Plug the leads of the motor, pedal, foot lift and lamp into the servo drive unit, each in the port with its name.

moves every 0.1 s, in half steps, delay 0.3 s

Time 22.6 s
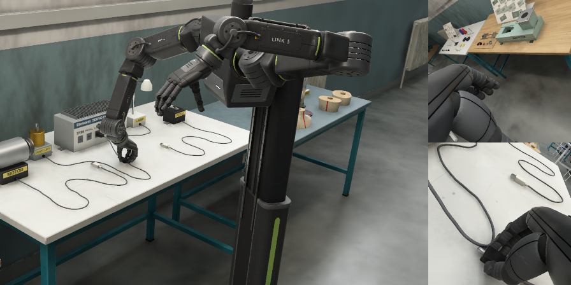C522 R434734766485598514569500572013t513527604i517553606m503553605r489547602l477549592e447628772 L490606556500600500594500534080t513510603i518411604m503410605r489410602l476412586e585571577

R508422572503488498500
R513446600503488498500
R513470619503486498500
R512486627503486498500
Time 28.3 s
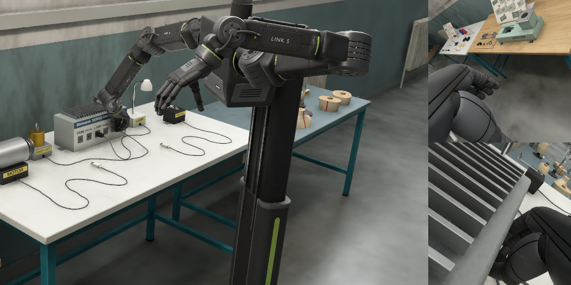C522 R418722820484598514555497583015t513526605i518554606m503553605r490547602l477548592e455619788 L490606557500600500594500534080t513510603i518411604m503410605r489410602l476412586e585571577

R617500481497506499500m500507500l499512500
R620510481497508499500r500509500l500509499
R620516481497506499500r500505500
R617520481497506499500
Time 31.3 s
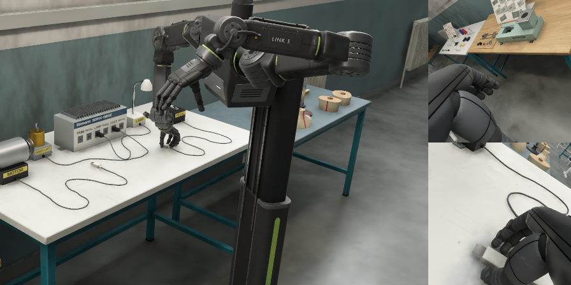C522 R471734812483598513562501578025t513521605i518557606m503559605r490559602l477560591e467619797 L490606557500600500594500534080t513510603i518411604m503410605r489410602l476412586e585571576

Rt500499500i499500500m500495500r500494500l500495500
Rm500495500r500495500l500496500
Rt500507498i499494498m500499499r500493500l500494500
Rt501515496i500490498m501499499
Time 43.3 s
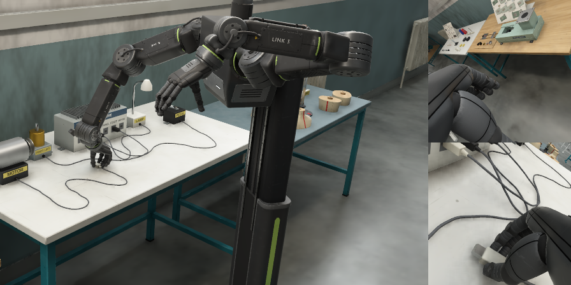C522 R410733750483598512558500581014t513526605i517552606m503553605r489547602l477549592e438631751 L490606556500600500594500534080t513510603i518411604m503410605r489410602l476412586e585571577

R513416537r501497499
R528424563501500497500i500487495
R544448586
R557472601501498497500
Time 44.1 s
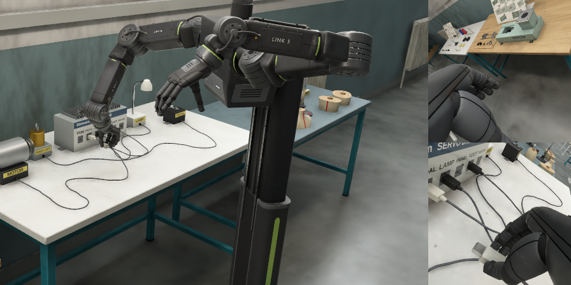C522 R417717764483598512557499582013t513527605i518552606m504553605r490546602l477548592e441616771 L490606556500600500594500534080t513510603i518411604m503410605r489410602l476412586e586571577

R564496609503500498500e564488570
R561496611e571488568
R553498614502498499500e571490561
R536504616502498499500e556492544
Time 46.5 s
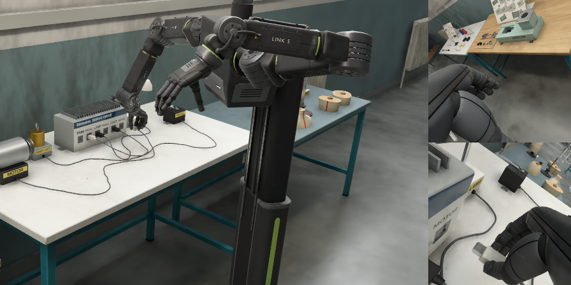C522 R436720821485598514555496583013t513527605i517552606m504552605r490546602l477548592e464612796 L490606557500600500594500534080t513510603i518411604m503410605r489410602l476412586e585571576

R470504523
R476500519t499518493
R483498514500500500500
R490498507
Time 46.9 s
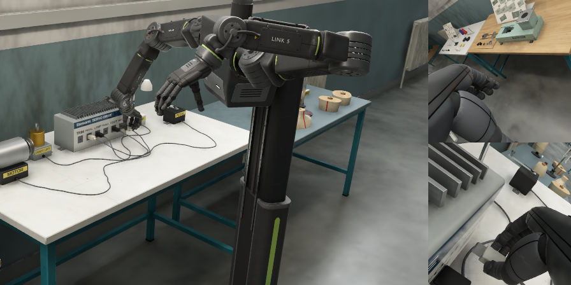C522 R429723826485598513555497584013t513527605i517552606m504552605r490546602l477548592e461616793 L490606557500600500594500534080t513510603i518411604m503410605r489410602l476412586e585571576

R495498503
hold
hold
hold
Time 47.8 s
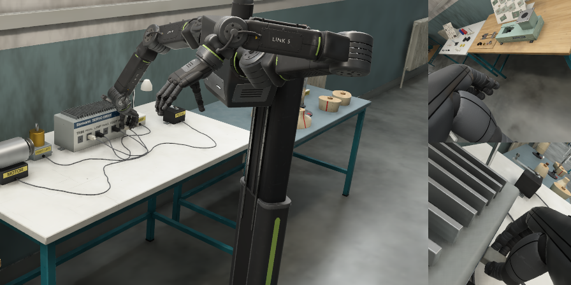C522 R426723828485598513555497584013t512527604i517552606m504552605r490546602l477548592e459618791 L490606556500600500594500534080t513510603i518411604m503410605r489410602l476412586e585571576

R486500507
R484500508
R482502510t505518494i501488496m500495498r501497499
Rt505519493r501498500
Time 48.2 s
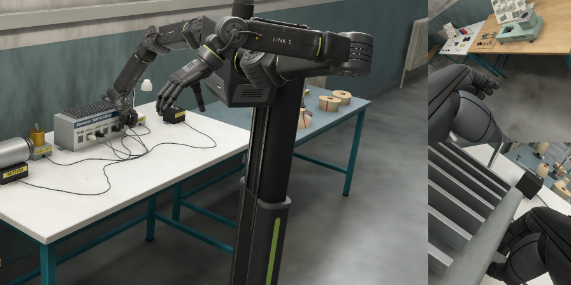C522 R425722829485598513555497584013t510527604i516552606m504553605r489547602l477548592e459620790 L491606556500600500594500534080t513510603i518411604m503410605r489410602l476412586e585571576

R486502507
hold
hold
R497500502
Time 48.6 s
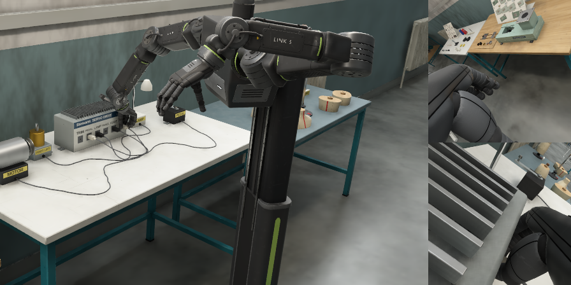C522 R424723830485598513555497584013t510527604i518552606m503553605r489547602l477548592e458620790 L491606556500600500594500534080t513510603i518411604m503410605r489410602l476412586e585571576

R502500499
R505500497
R507500495
hold
Rt502519493r500498499
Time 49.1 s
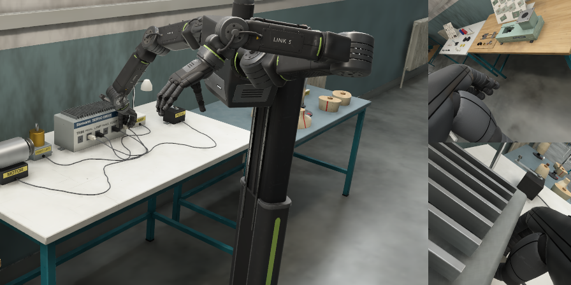C522 R424723829485598513555497584013t511527604i518552606m503553605r489547602l477548592e459620790 L491606556500600500594500534080t513510603i518411604m503410605r489410602l476412586e585571576

hold
hold
R502498499t500510497i499494498m500498499r500499500
R502492499t500501500i499500500m500500501r500500501
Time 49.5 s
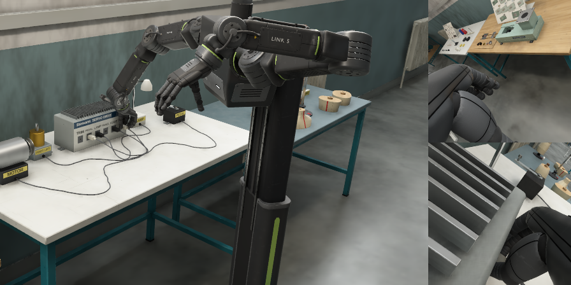C522 R425723829485598513555497584013t513527604i518553606m503553605r489547602l477548592e459619791 L490606557500600500594500534080t513510603i518411604m503410605r489410602l476412586e585571576

R507472495t500499500i500501500m500501500r500501500l500501500
R516450492t500498500i501501500m500502500r500502500l500502500
R543438481t500498499i501501499m500502499r500503499l500503500
R570440467496502498500t500494500i500506500m500506500r500510500l499509500
R591452455494504495500t500491500i499508500m500508500r501509500l500513500
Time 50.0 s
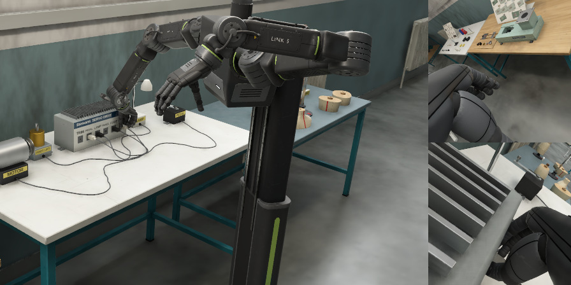C522 R425720829485598513555497584015t513526605i518554606m503554606r489547602l477548592e460618792 L490606557500600500594500534080t513510603i518411604m503410605r489410602l476412586e585571576

R600464449493506493500t500493500m500506500r501510500
R602472447492506491500r500508500l501508500
R599474450489506491500l500504500
R584478457490506492500
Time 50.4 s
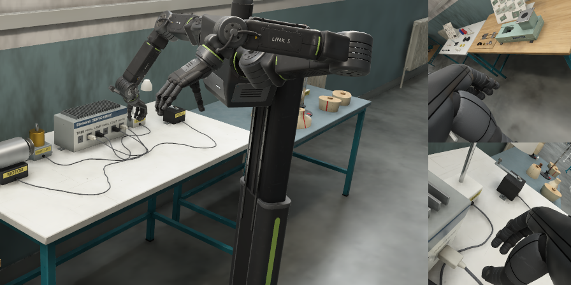C522 R439710821487599511556498583030t513518604i518561606m503561605r490557602l477560592e472605802 L490606557500600500594500534080t513510603i518411604m503410605r489410602l476412586e585571576

R567484467493504493500
R543490481
R519496492498502497500
hold
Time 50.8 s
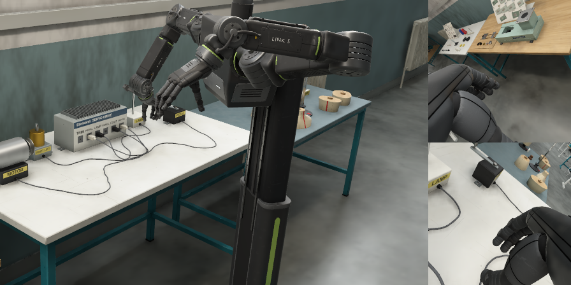C522 R453706813491599506558500581032t513517604i518562606m503562605r489563602l477564592e479600805 L490606557500600500594500534080t513510603i518411604m503410605r489410602l476412586e585571576

hold
hold
hold
hold
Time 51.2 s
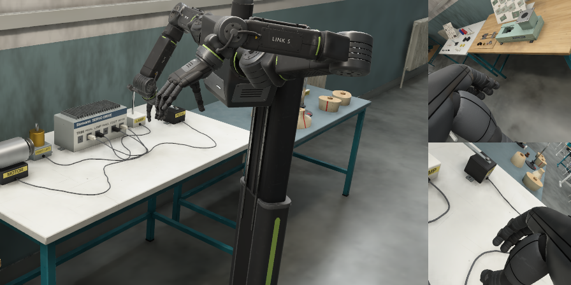C522 R457705811493600505559500581032t513517604i518562606m503562605r489563602l477564592e481599806 L490606557500600500594500534080t513510603i518411604m503410605r489410602l476412586e585571576

hold
hold
hold
hold
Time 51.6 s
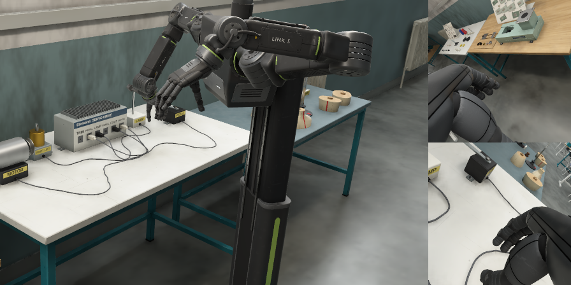C522 R457705811493600505559500581032t513517604i518562606m503562605r489563602l477564592e481599806 L490606557500600500594500534080t513510603i518411604m503410605r489410602l476412586e585571576

hold
hold
hold
hold
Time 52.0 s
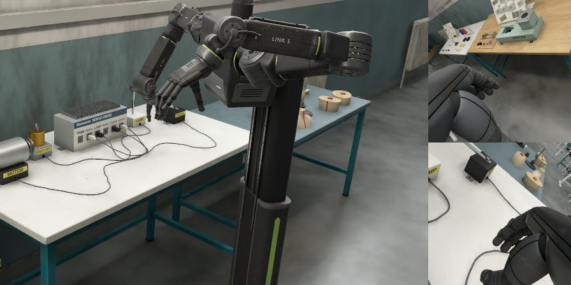C522 R457705811493600505559500581032t513517604i518562606m503562605r489563602l477564592e481599806 L490606557500600500594500534080t513510603i518411604m503410605r489410602l476412586e585571576

done
